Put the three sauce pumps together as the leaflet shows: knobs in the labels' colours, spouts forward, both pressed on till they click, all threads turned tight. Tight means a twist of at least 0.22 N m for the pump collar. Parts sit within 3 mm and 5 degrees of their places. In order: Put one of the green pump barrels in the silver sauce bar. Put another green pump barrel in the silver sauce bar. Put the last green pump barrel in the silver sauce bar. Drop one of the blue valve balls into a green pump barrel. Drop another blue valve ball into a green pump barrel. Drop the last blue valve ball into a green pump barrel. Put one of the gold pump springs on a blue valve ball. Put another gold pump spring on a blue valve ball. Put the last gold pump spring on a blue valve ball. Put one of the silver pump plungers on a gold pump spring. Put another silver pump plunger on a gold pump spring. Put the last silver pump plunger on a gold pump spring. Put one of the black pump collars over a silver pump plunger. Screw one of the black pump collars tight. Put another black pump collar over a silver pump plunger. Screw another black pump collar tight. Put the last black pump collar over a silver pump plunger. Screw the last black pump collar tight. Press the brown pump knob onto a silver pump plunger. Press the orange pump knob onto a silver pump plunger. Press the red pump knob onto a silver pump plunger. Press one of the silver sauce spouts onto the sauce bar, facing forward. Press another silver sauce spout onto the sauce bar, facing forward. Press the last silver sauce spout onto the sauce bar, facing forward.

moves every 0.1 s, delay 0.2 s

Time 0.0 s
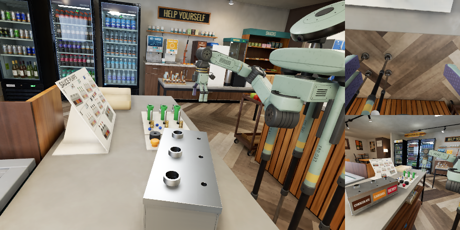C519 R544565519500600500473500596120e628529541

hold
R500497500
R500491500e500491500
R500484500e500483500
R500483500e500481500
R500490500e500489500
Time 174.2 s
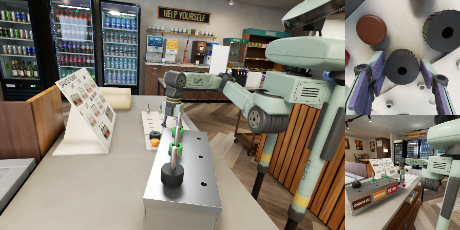C519 R507591449500600500409500542050e574538509

R500500500500500500490
R500500500500500500490
R500500500500500500490
hold
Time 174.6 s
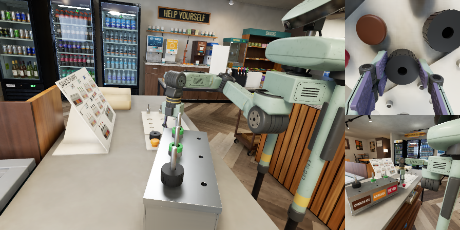C519 R507591449500600500409500542046e574538509

R500499500
R500494500
R500488500
R500484500
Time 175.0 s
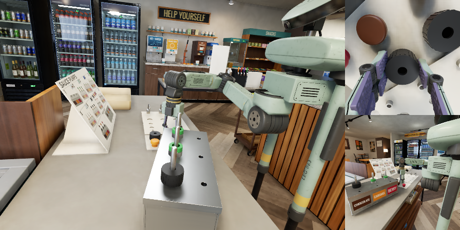C519 R507590449500600500409500542046e574538509

R500485500
R500491500
hold
hold
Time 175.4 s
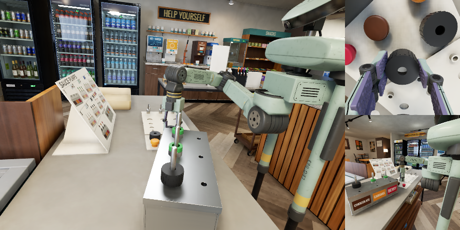C519 R507584449500600500409500542046e574536508

hold
R501489493
R501477484500498500500e492485494
R502468473500493500500e484479489
R503465466500489500500e479478485
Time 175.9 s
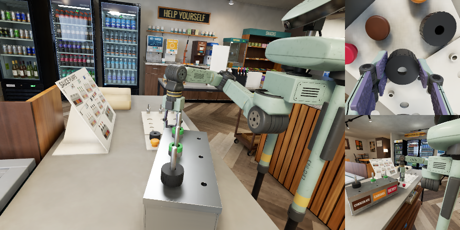C519 R507581447500600500409500542046e573533507

R504461461500486500500e475478482
R505461460500484500500e474479480
R504462461499484499500e474480478
R504463461499485499500e475480476
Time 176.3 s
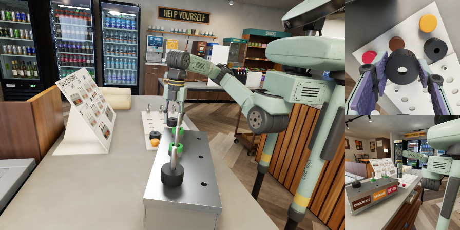C519 R509566433499600501404499526046e563523500

R504462460500484500500e475479473
R504462460500484500500e476479471
R504463461500484500500e477480469
R504465459499484500500e477481467
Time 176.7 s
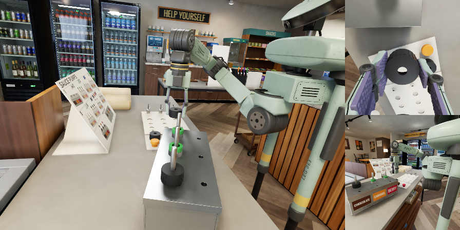C519 R510550416500600501400500503046e552514489

R504477457500483500500e477485467
R504489456500482500500e476491466
R504497454500482500500e476495466
R504500452499481500500e474499464
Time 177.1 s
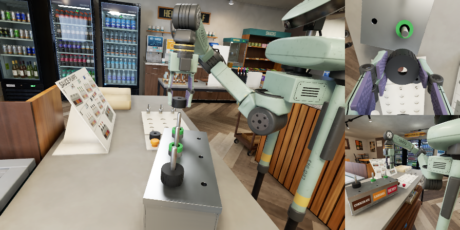C519 R511537399500600501402500479046e542508475

R505500452499481500500e467509460
R504501454499482500500e469512459
R504501453499481500500e476506457
R505501455500483501500e484500459
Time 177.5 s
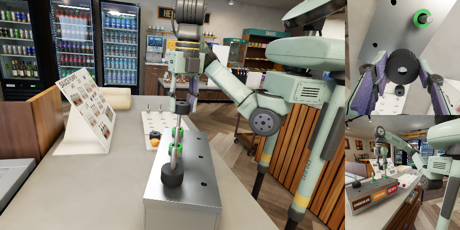C519 R513537378500600500412500453046e529510458

R505503462500488501500e490499466
R503506472499493500500e494500476
R500504486e497501490
R500501496e498500497
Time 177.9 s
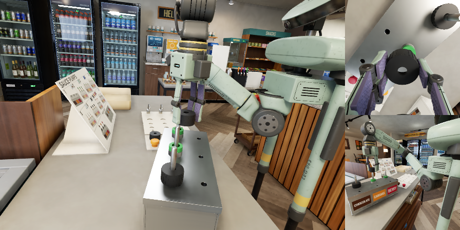C519 R514538361500600501424501435046e524510443

Re499500500
hold
R499500501
R495500506
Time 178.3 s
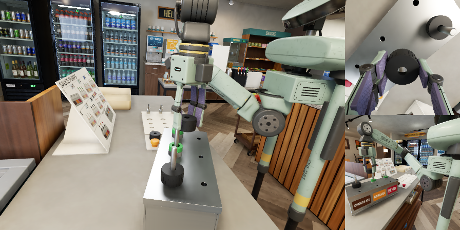C519 R514539359500600500424500435046e523510443

R491500511
R489501514
R491502512
R495510507
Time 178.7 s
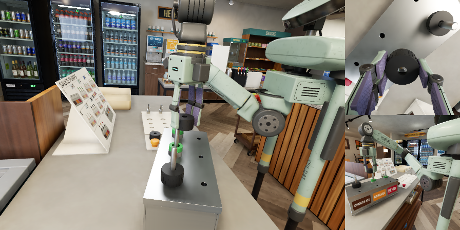C519 R512539362500600500424500435046e523511446

R498518503501500501500
R499519500e498506503
R500515500500500500500e499504504
R500513500e499505504
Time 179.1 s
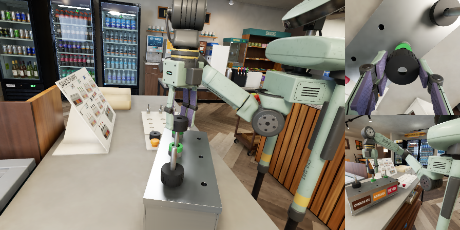C519 R510544365499600500424500435046e522514448

R500514500e498506503
R500516500
R500515500
R500513500
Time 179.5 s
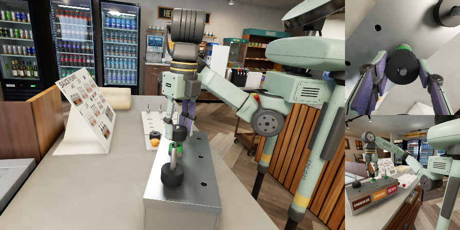C519 R510550364500600500424500435046e521517450

R500510500
R500505500
hold
hold
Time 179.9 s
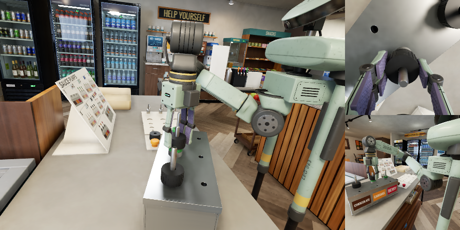C519 R510554364499600500424499435046e521519451

hold
hold
R500502500
R499500500
hold
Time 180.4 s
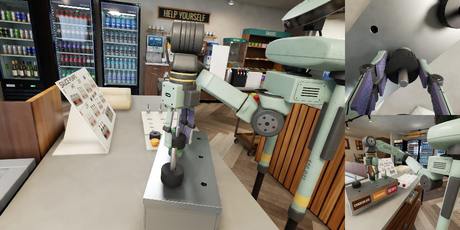C519 R510554364499600499424499435046e521519451

R499501500
R500501499
hold
R501500499
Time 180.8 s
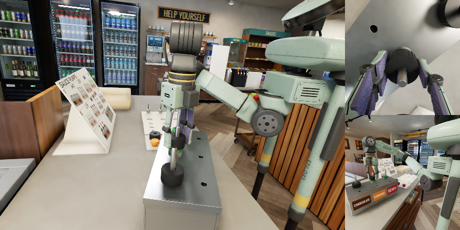C519 R510554364500600500424500435046e520519450

R502500500
R502500501
R501500502
R500500502
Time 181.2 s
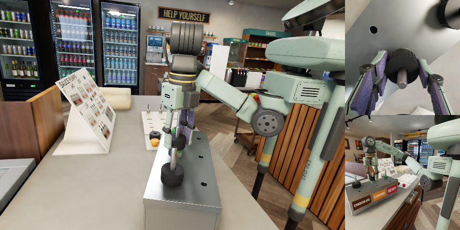C519 R510554364500600500424500435046e520519450

R499500502
R499500502
R498500501
R498500500
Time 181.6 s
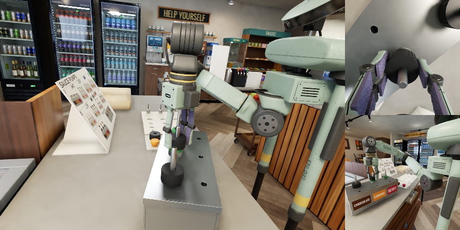C519 R510554364500600500424499435046e520519451

R499500499
R500500500
R501500500
R501501500
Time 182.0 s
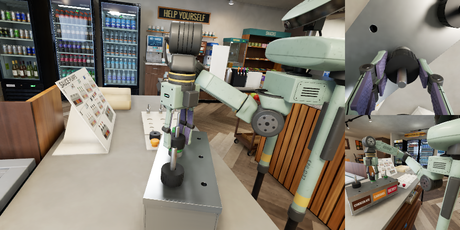C519 R509554364500600500424500435046e520519450

R501502500
hold
hold
hold
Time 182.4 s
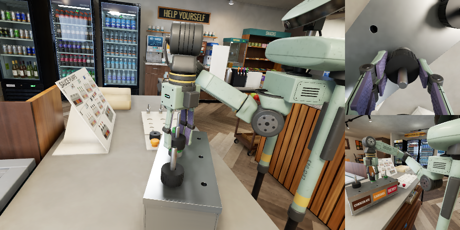C519 R510555364500600500424500435046e520519450

R500503500e501498501
R500507500
R500508500
R499508500500504500500
R499505500500523500500
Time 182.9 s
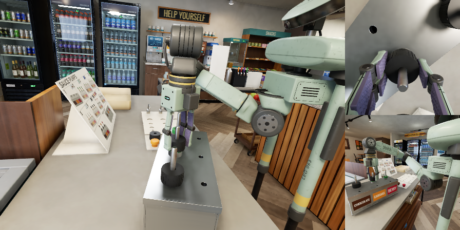C519 R510557364500600500424500435046e520520451

R499505500500543500500
R499505501501555499500e506490502
R500503501500556500500e502498501
R500503501500557500500e501499501
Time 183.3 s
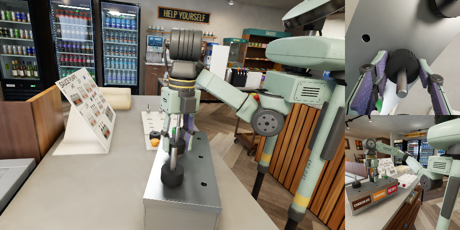C519 R510558364500600500405500469046e522516452

R500503501500557500500e499502500
R500503501500557500500e500500500
R500503501500557500500e499502500
R500503501500556500500e498503500
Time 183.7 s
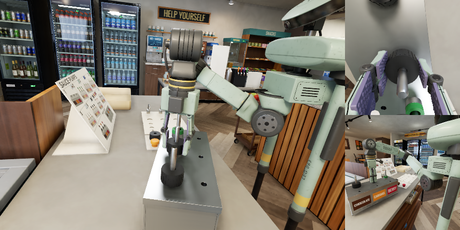C519 R510558364500600500413500549046e522516452

R500503501500556500500e500501501
R500503501500556500500e499503501
R499503501500557500500e500501501
R499503501500556500500e500501502
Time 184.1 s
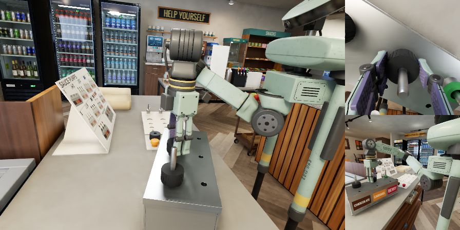C519 R510558364500600500476500597046e522517451

R499502501500557500500e499503501
R499502501500556500500e500501502
R500502501500557500500
R500502501500557500500e503495503
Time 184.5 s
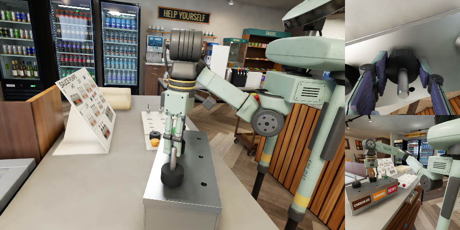C519 R510558364500600500553500585046e522517451

R499502501500553500500
R499502502500535500500
R500502502500513500500
hold
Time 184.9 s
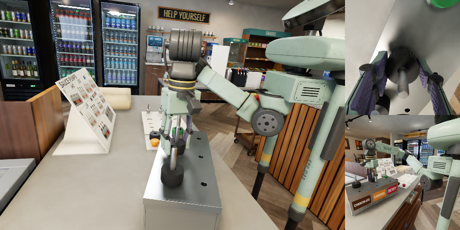C519 R510558364500600500598500522046e524513452

hold
R500502501500500500510
hold
hold
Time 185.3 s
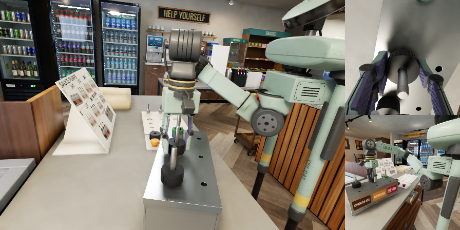C519 R510558364500600500598500520047e524513452

R500500500
R500500500500496500500
R500500500500477500500
R500500500500456500500
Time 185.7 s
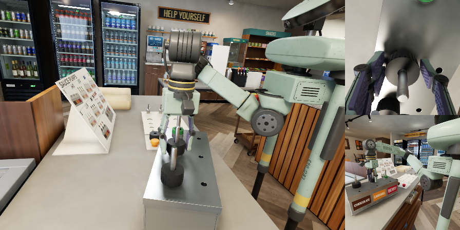C519 R510559364500600500598500522056e524513452

R500500500500445500500
R500501500500443500500e488523495
R500501500500444500500
R500500500500443500500e496508497
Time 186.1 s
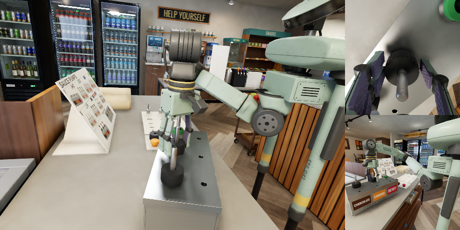C519 R510559364500600500568500573056e519523451

R500500500500443500500e500500499
R500499500500443501500e502496500
R500500500500444500500e499502499
R500501500501444500500e500499499
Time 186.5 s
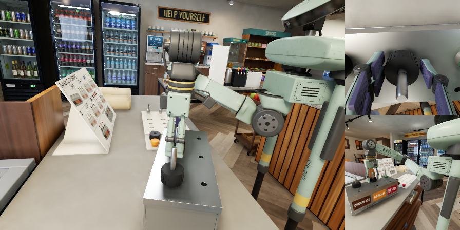C519 R510559364500600500491500600056e518525450

R500501500500443500500e501497500
R500500500500443500500e500500500
R500500500500443500500e500500500
R500500500500443500500e500501501
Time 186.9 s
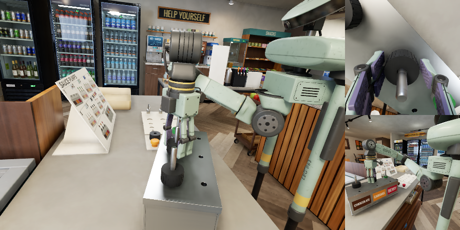C519 R510559364500600500421500561056e518525450

R500500500500443500500e502496501
R500500500500444500500e499502499
R500500500500444500500e500500500
R500500500500443500500e500500500
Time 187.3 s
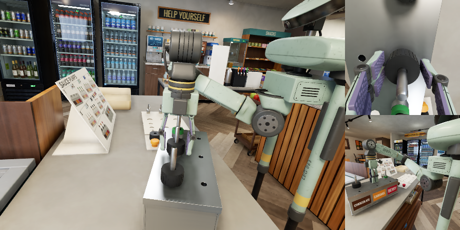C519 R510559364500600500401500483056e518525450

R500500500500443500500e501498501
R500500500500443500500e499502500
R500500500500444500500e500500500
R500500500500442500500e499502499
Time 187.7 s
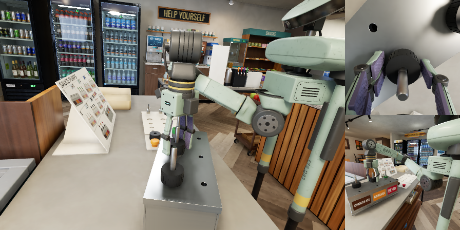C519 R510559364500600500446500416056e518525450

R500500500500443500500e500501500
R500500500500442500500e501498501
R500500500500443500500e500500500
R500500500500443500500e500500500
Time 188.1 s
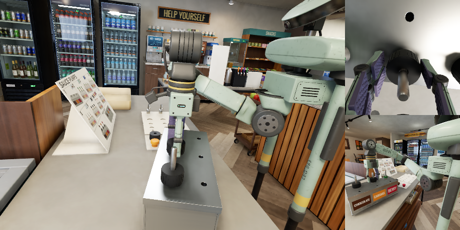C519 R510559364500600500525500403056e518525450

R500500500500444500500e499503500
R500500500500447500500e496508498
R500500500500466500500
R500500500500487500500
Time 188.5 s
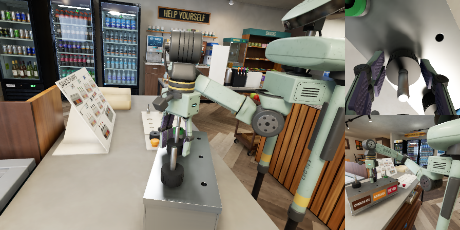C519 R510559364500600500592500461056e517527450

R500500500500498500500
R500500500500500500460
R500500500500500500460
R500500500500500500460
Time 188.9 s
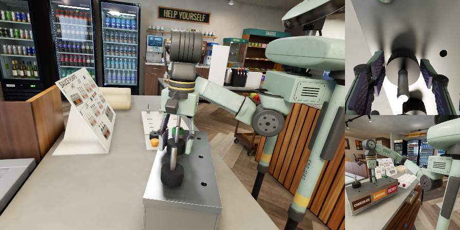C519 R510559364500600500596500472056e516528449

R500500500500500500460
R499500500500501500490
R499500500500501500490
R499500500500500500490
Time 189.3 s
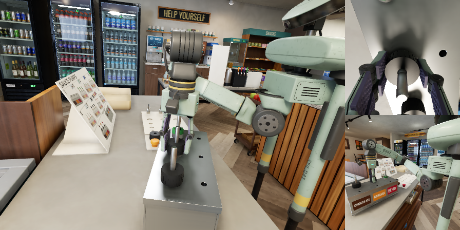C519 R510559364500600500596500472046e516528449

hold
R499500500500504500500
R499500500500523500500e505490503
R499500500500544500500
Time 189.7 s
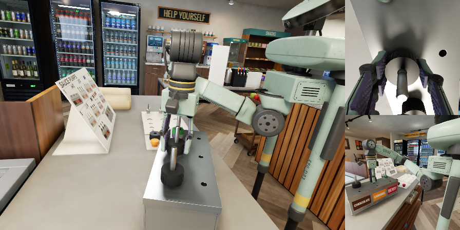C519 R510559364500600500596500471046e516528449

R499500500500555500500e511478506
R499500501500559500500
R499500501500558500500
R499500501500559500500e506489503
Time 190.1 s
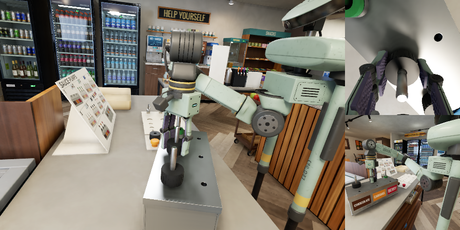C519 R510559364500600500561500421046e520520451

R499500501500558500500e502496501
R499500501500559500500e502497501
R499500502500559500500e500501501
R499500502500558500500e501499501
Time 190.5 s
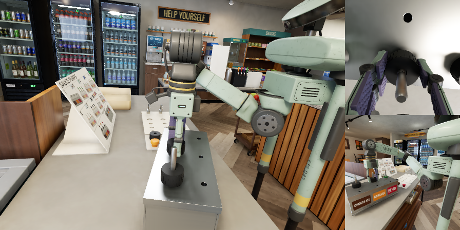C519 R510559364500600500483500402046e522517452

R499500502500559500500e500500501
R499500502500559500500e500501502
R499500502500559500500e501499501
R500500502500559500500e500501501
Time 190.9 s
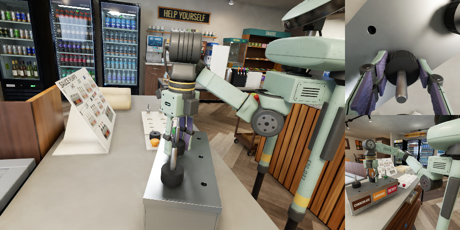C519 R510559364500600500416500446046e522517452

R500500502501559500500e500500501
R500500502501558500500e500500501
R500500502500559500500e500501501
R500500502500558500500e501499501
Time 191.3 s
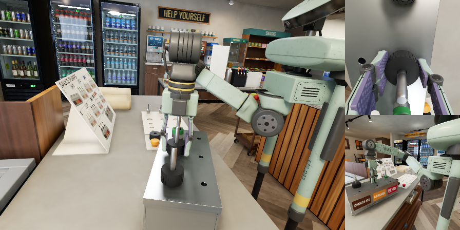C519 R510559364500600500404500527046e522517452

R501500502501559500500e500500500
R501500502500559500500
R501500502500558500500e501499501
R501500501500558500500e500500500
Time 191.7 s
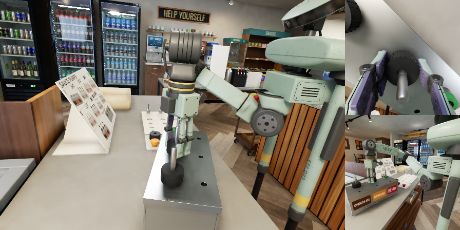C519 R509559364500600500456500590046e522516452

R501500501500559499500e500500500
R501500501500558499500e500500500
R501500501500558500500e501499501
R500500501500557500500e499502500
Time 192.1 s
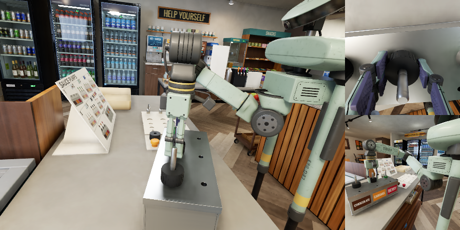C519 R510559364499600500538500593046e522516452

R500500500500558500500
R500500500500555500500
R500500500500535500500
hold
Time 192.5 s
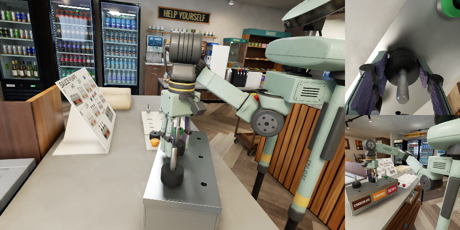C519 R510559364500600500594500535046e524513452

R500500500500502500500
hold
hold
R499500500500500500510
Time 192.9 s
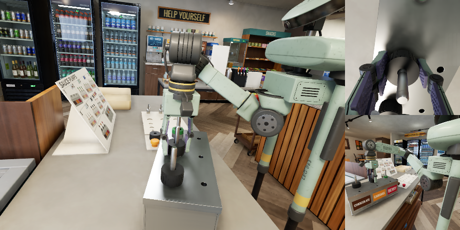C519 R510559364500600501599500515046e525512452

hold
hold
hold
R501500500500496500500
R501500500500477500500
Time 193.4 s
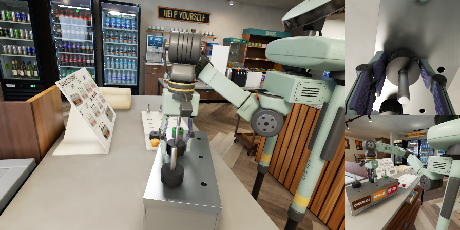C519 R509559364500600501599500515056e525512452

R500500500500455500500
R500501500500445499500
R500501500500443499500e487524496
R500500500500442500500
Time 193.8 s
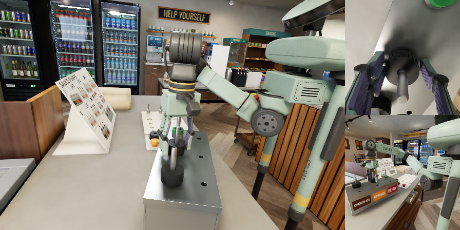C519 R510559364500600500584500554056e520520451

R500500500500443501500e495511497
R500500500500442500500e498505498
R500500500500442500500e502496500
R500500500500443500500e499501499
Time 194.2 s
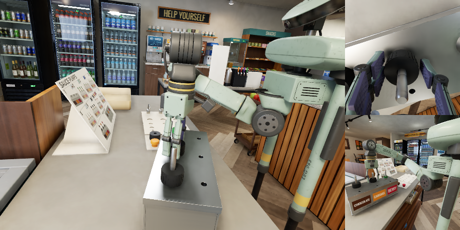C519 R510560364499600500516500599056e518526450

R500500500500443500500e500499500
R500500500500441500500e500500499
R500500500500443500500e501498500
R500500500500442500500e499502499
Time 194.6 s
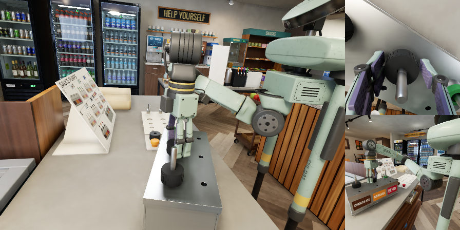C519 R510559364500600500438500578056e518525450

R500500500500443500500e500500500
R500500500500443500500e501497500
R500500500500443501500e500499500
R500500500500443500500e500500500
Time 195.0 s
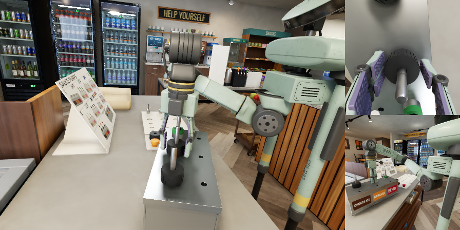C519 R510559364500600500400500506056e518525450

R500501500500442500500e499503499
R500500500500442500500e500501500
R500500500500442500500e499502499
R500500500500442500500e501497501
